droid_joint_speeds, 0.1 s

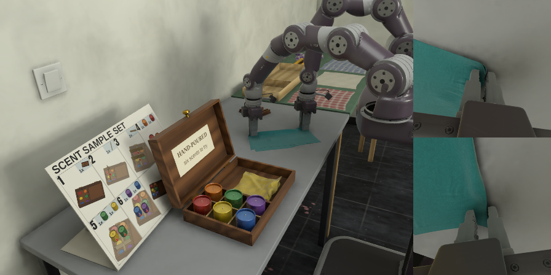R joints -12 31 41 100 6 7 -33, 371 -119 21, 1 2 -100, 64 -76 -1, 19. L joints -19 61 18 60 0 40 59, 543 25 23, 1 0 -100, 65 -76 1, 10. Torso joints 733. Base. Camera 14 1201 650, 49 -75 -45, -85 -52 -6

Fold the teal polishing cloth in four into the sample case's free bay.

[0.14, 0.02, 0.02, -0.12, 0.24, 0.10, -0.37, 0.62, -0.05, 0.25, -0.17, -0.29, -0.03, 0.26, 0.08, 0.61, 0.000, 0.000, 0.000, 0.00]
